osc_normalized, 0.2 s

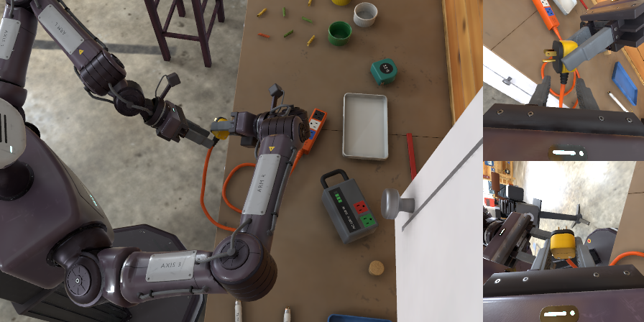R 480 -73 1073, -43 71 -55, 56 -27 -79, 36. L 435 -63 1065, 48 -61 -63, -27 -79 55, 42. Camera 217 -558 2073, 22 35 -91, 78 -62 -5

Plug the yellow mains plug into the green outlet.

[0.017, -0.023, 0.007, -0.032, 0.017, -0.136, 1.00, -0.039, 0.056, 0.056, 0.000, 0.000, 0.000, 0.24]
